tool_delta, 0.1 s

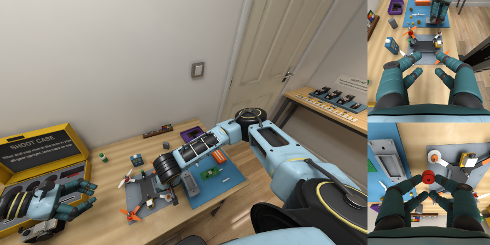R -66 552 224, -9 97 21, -92 0 -38, 20, tips 19 -18 131, 19 18 131, -19 8 128, -19 -8 128. L -319 468 143, 72 62 32, 41 0 -91, 26, tips 19 21 131, 19 -21 131, -19 -21 131, -19 21 131. Base. Camera 1456, 0 67 75, 100 0 0

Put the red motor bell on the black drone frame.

R513516507498500495485t500504499i500494498m500504501r500496502 L500500500500500500499t500500500i500500500m500499500r500501500 B500500500
